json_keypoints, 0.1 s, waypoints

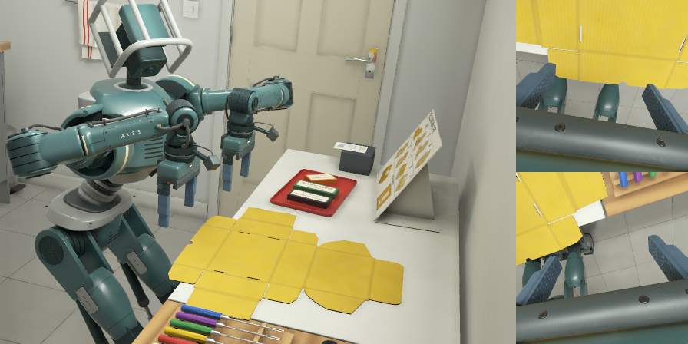R 349 -359 1014, 0 0 -100, 0 -100 0, 110. L 352 -24 976, 0 0 -100, 0 -100 0, 110. Base. Camera 917 -1548 1609, -30 89 -35, 93 35 9
{"right": {"points": [349.2, -359.5, 1134.1, 349.1, -294.3, 1014.2, 349.2, -424.3, 1014.0]}, "left": {"points": [352.7, -24.3, 1096.3, 352.4, -89.1, 976.2, 352.4, 40.9, 976.5]}, "base": [0.0, 0.0, 0.000]}

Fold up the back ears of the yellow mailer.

{"right": {"points": [348.3, -358.4, 1134.8, 348.3, -293.4, 1014.8, 348.4, -423.4, 1014.9]}, "left": {"points": [351.7, -23.2, 1096.8, 351.7, -88.3, 976.8, 351.7, 41.7, 976.8]}, "base": [9.6, -7.1, -0.012]}
